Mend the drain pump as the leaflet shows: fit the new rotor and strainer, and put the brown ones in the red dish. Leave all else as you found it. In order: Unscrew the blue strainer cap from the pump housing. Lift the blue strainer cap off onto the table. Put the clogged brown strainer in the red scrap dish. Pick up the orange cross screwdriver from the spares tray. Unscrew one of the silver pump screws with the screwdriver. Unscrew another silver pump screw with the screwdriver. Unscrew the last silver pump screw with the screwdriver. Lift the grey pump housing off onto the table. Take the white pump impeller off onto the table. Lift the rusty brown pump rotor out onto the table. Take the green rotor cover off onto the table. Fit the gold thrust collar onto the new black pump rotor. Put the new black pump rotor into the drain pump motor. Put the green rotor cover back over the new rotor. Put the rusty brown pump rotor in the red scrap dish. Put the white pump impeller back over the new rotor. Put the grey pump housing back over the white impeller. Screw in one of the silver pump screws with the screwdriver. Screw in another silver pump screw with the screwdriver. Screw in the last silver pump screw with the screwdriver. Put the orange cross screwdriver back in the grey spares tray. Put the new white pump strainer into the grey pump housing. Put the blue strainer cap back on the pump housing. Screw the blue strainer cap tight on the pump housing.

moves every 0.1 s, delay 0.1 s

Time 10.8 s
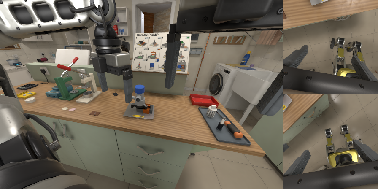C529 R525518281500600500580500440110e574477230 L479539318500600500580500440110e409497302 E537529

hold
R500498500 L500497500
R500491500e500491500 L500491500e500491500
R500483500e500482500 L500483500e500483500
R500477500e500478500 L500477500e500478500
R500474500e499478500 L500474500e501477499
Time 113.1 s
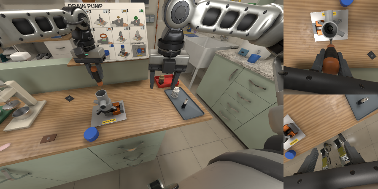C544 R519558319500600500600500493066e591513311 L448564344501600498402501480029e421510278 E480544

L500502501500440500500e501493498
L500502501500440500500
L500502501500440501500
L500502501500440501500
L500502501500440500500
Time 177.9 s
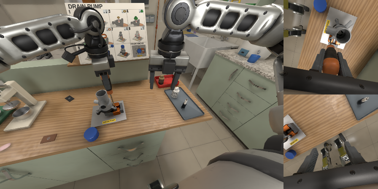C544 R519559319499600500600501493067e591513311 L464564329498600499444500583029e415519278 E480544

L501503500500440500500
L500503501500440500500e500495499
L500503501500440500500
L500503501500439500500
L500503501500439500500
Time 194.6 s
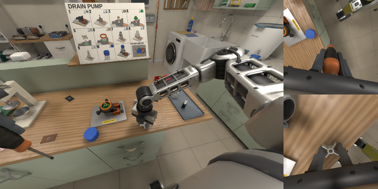C544 R503618312500600500588500452034e569536323 L433550268502600498463499407029e376514227 E480544

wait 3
R500489500
R499477501
R496467502e501480500 Le500501500
R491461503500500500497
R480462507
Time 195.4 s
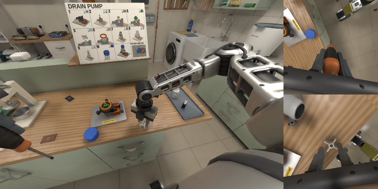C544 R501604313499600500587500452031e570528323 L433549268502600498463499407029e376514227 E480544

R469467511500499500497
R461476515
R456483517500500500497
R455487517
R454488517500500500497
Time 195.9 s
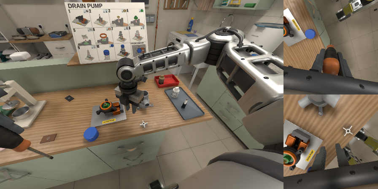C544 R482592320500600500588500452025e551523324 L433549268502600498463499407029e376514227 E480544

R454489517e456496496
R455491517
R457497517
R461503515
R471506511
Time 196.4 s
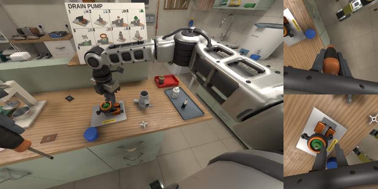C544 R458589329500600499588499452022e527525320 L433550268502600498463499407029e376514227 E480544

R482506507
R492503505
R498501502
hold
hold
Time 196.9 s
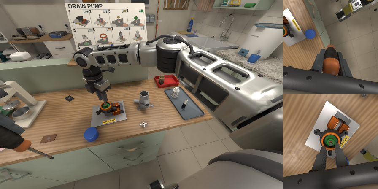C544 R451590332500600500588500452022e522527318 L433550268502600498463499407029e376514227 E480544

R500506500
R500512500
R500514500
R500513501
R500511500
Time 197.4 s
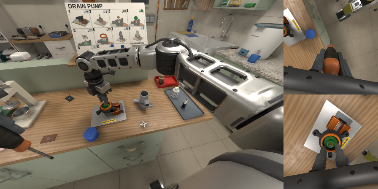C544 R451595332500600500588500452022e521530318 L433550268502600498463499407029e376514227 E480544

R500509500
R500505500
hold
hold
R500500500500500500478
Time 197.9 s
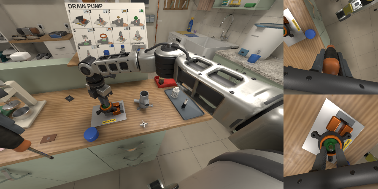C544 R451598332500600500588500452022e521531318 L433550268502600498463499407029e376514227 E480544

hold
hold
hold
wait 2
R500493500
R500486500
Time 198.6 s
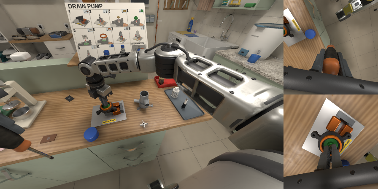C544 R451597332500600500588500452007e521531318 L433550268502600498463499407029e376514227 E480544

R501478500e503484500
R500472500
R500466500
R503465499
R516471494
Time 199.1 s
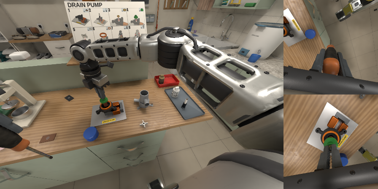C544 R452579331500600500588500452007e523521318 L433548268502600498463499407029e377514227 E480544

R530480489
R541490485
R547499482e549493510
R549503481e549495507
R550504481e548496503
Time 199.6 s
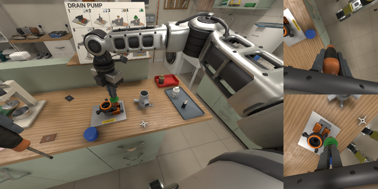C544 R473577323499600501588501452007e546517323 L433549268502600498463499407029e376514227 E480544

R549504481
R549504482
R547509483
R542516484
R529525488
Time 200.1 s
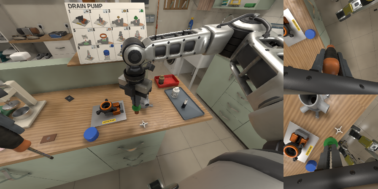C544 R498581314499600500588501452007e570518321 L433549268502600498463499407029e376514227 E480544

R516531493
R507528497e502509500
R502520500e501507501
R500509500e500505501
R500503500e499500500 L500500500
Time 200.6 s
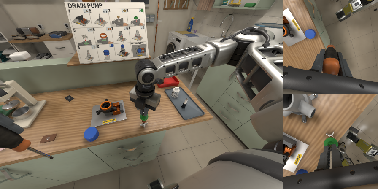C544 R503593312500600500588500452007e573524321 L433549268502600498463499407029e376514227 E480544

Re500499500
hold
hold
R500503500
R500506500
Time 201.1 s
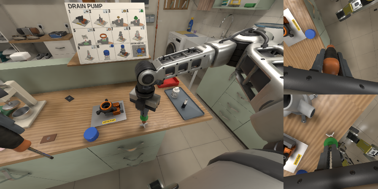C544 R503594312500600500588500452007e573524321 L433549268502600498463499407029e376514227 E480544

R500506499
R500505499
R500505500
R500505500
R500504500
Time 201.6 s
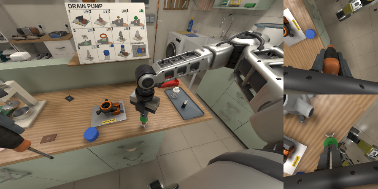C544 R503597312500600500588500452007e573525322 L433549268502600498463499407029e376514227 E480544

R500503500
R500502500
hold
hold
hold
R500500500500500500525
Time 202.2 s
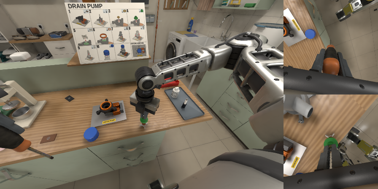C544 R503598312500600500588500452007e573526322 L433549268502600498463499407029e376514227 E480544

hold
hold
hold
R500502500
R500506500
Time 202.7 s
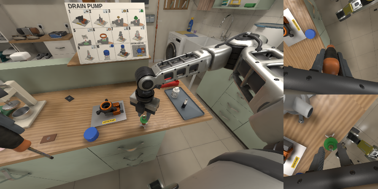C544 R503598312500600500588500452032e573526322 L433549268502600498463499407029e376514227 E480544

R500508500
R500508500
R500506500
R500503500
hold
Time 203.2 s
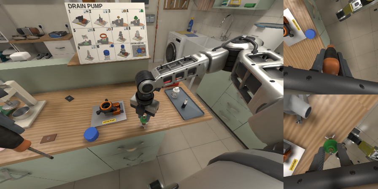C544 R503602312500600500588500452032e572528322 L433549268502600498463499407029e376514227 E480544

hold
R500500500500500500468
hold
hold
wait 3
R500495500
